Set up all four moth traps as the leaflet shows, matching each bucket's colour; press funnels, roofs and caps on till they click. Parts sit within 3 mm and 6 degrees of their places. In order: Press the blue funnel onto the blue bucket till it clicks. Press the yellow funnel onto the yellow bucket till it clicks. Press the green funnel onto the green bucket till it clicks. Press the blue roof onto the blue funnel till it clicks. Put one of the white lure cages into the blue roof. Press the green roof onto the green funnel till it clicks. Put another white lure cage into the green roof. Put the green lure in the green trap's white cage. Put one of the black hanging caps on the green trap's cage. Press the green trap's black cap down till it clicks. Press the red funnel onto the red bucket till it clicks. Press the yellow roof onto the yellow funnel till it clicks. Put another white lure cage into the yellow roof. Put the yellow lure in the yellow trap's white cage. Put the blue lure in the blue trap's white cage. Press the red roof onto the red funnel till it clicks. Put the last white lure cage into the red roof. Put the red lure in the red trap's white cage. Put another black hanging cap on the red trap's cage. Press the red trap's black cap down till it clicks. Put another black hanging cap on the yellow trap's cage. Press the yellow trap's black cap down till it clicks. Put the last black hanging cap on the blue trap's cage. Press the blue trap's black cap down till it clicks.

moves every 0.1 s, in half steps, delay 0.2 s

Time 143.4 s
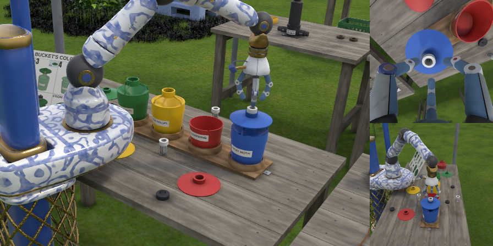C526 R562651616500600501509499600056t500464646i531518646m469518646e485564605

R505522591
R503534586
R504538572
R502534557
R501524535
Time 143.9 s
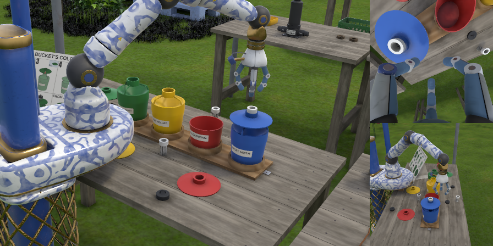C526 R562653637499600500509500600056t500464646i531518646m469518646e487569614

R500516520
R501508510
R501502504
R500498500499500499500
hold
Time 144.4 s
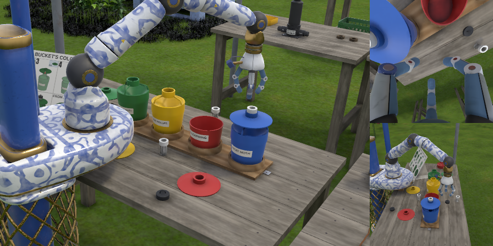C526 R563659647500600500509500600056t500464646i531518646m469518646e490574619

hold
B500500501
B500500508
B500500521
B500500536
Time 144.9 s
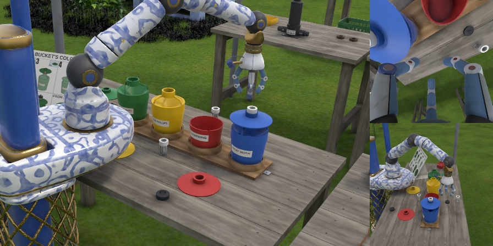C526 R563659647500600500509500600056t500464646i531518646m469518646e489574619

B500500550
B500500560
B500500569
B500500574
B500500576
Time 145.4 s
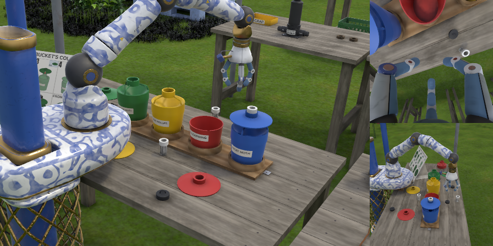C526 R552659666500600500495500600056t500464646i531518646m469518646e483574629

B500500572
B500500566
B500500559
B500500546
B500500532
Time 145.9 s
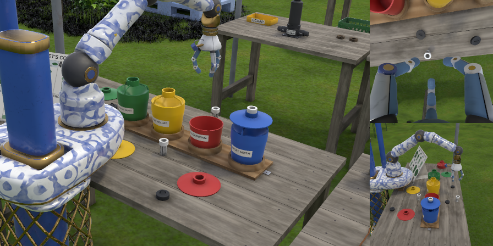C526 R525659699500600500469500595056t500464646i531518646m469518646e468574644

B500500517
B500502505
B500507500
B500515499
B500523500
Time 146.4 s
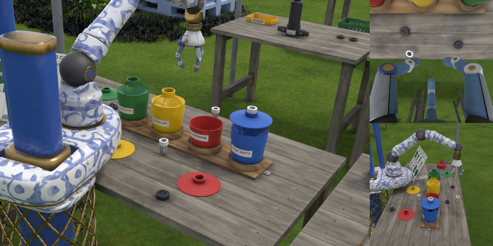C526 R512659709500600500459500591056t500464646i531518646m469518646e461574649

B500530500
B500536500
B500542500
B500547500
B499551500
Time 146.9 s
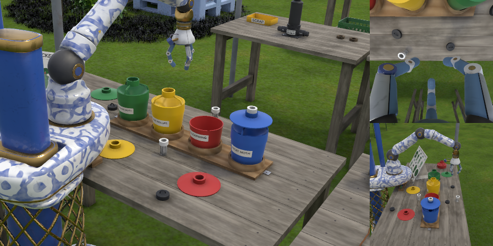C526 R501659714500600500459500591056t500464646i531518646m469518646e450574654

B499555500
B500557501
B500557501
B500557500
B500556500
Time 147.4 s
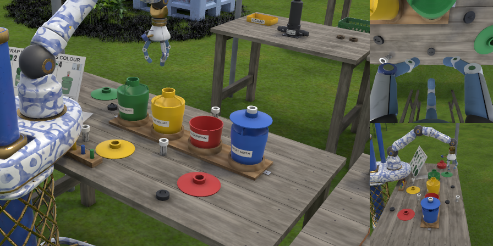C526 R475659723500600500459500591056t500464646i531518646m469518646e424574663

B500554500
B499550500
B499545500
B500541500
B500535500
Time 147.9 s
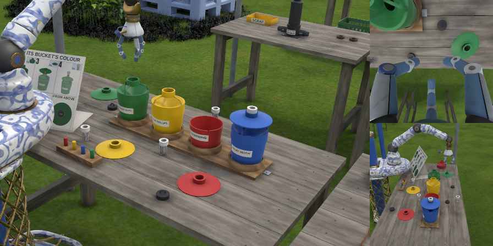C526 R448659734500600500459500591056t500464646i531518646m469518646e397574674

B500529500
B500521501
R501500499 B500513500
B500506500
hold
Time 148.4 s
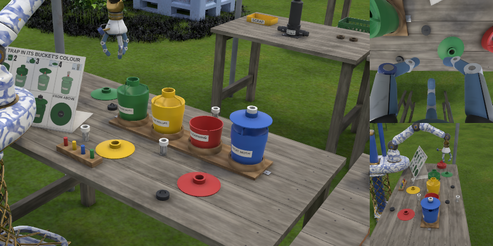C526 R431659740500600500459500591056t500464646i531518646m469518646e381574680

hold
R499506504
R494516508
R489532517
R486546525
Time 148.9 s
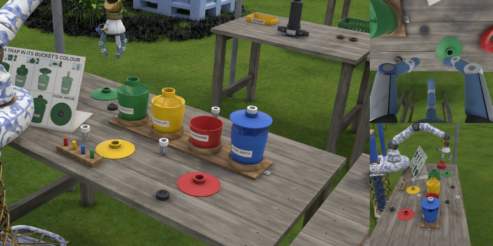C526 R430659740500600500459500591056t500464646i531518646m469518646e380574680

R480564534
R476578541
R473584544
R473586546
R473586546
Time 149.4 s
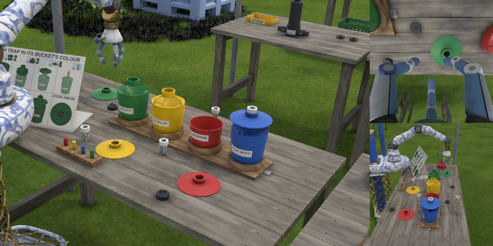C526 R426673748500600499459501591056t500464646i531518646m469518646e380582687

R474582542
R478572532501498499500
R486560522
R491542514
R496526507
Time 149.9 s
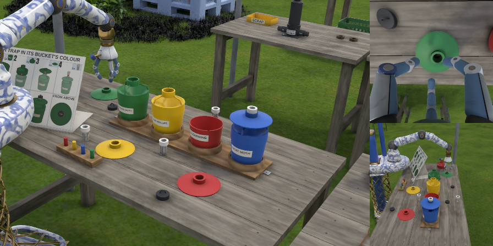C526 R419695758500600499459501591056t500464646i531518646m469518646e380599696

R499512504
hold
hold
hold
hold
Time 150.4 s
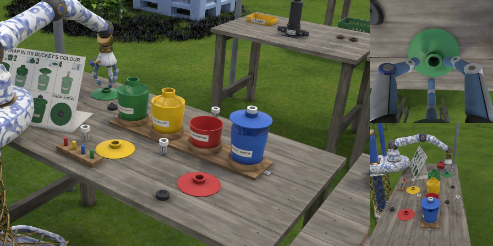C526 R418701761501600500459501591056t500464646i531518646m469518646e380604698

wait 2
R494514497
R489528497t500502500i498499500m501499500
R489532497t500507500i493496500m506496500
R493528499t500511500i490495500m509494500
R499518499t500504499i494497498m505497499
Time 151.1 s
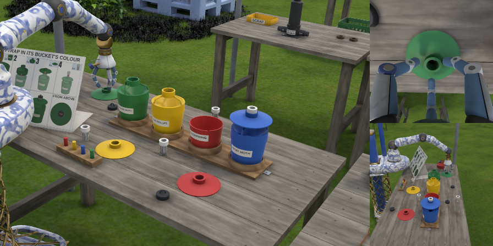C526 R416705760501600500459501591054t500465646i530517646m469518646e379605698

R500510500t500516494i479488490m521488491
R500506500t500527486i466480477m534481478
Rt500535479i459477467m541477467
Rt500534480i460477468
R501500499m540478468
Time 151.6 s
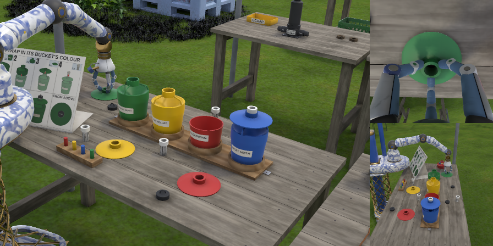C526 R416709760501600500459501591035t500475645i522512644m477512645e379607699

R501492496
R503480492t500532481
R510460482
R517444469
R526432449
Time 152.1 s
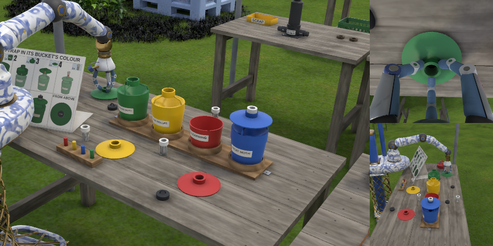C526 R416706759501600500459500591034t500475644i522512644m478513644e379605698

R530428434499502501500
R536426425
R537424424
R537424424
R537424424499502501500
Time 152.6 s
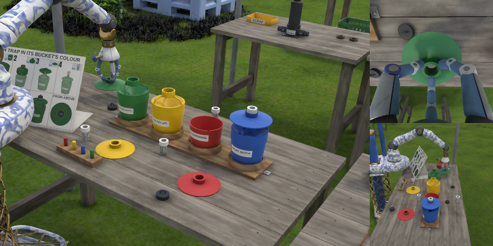C526 R424688744500600500459500591034t500475644i522512644m478513644e381587689

R537426424
R536424423
R537426424
R536428425e492460455
R533436437500502500500i460479469m539476469
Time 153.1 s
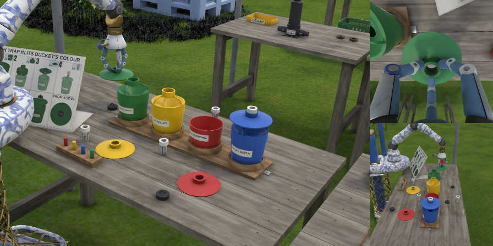C526 R434669724500600500460500592034t500475644i522512644m478513644e382570674

R523448449
R516464465
R512478477
R507490490
hold
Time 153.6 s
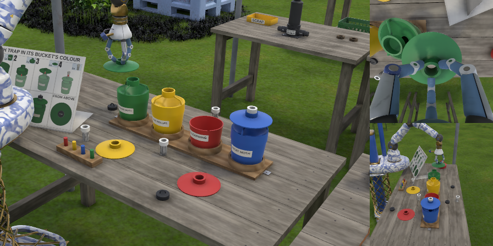C526 R440655710500600501461499592034t500475644i521512644m478513645e381562664

hold
hold
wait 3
R504500490
R511502480
R523502461
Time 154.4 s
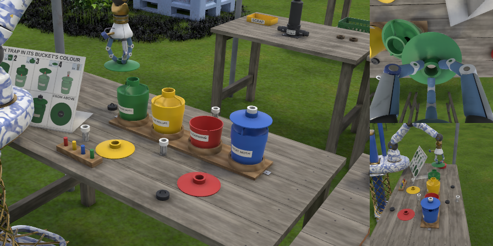C526 R441654710500600500461500592034t500475644i521512644m478513645e381562664

R534504444
R544506428
R547512425497500500500
R537518441
R524524459
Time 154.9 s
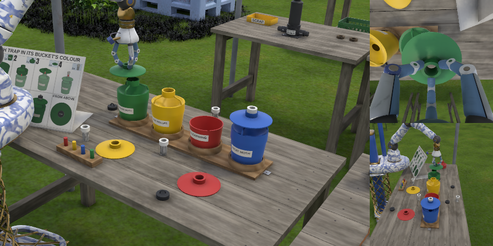C526 R450656696500600500461500592034t500475644i521512644m478513645e384561659

R511522480
R504518493
R501516499
R500518500
R500518500
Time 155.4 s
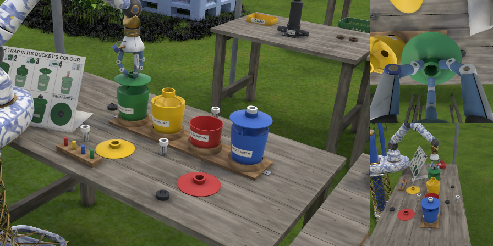C526 R454661689500600499461501592034t500475644i521512644m478513645e388563657

R500518500
R500524500
R500530500
R500532500
R500536500
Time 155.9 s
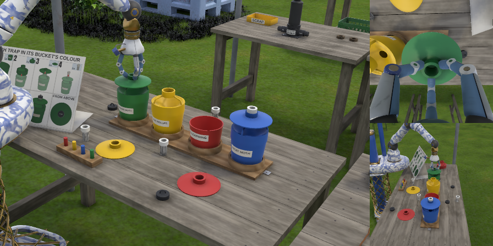C526 R454663689501600500461501592034t500476644i521513644m478513644e389564657

hold
hold
R500524500t500525488i469482480m532482480
R500514500t500509497i488493496m512493496
R500508500t500499500i499500500m500500501
R500502500t500499500i500501500
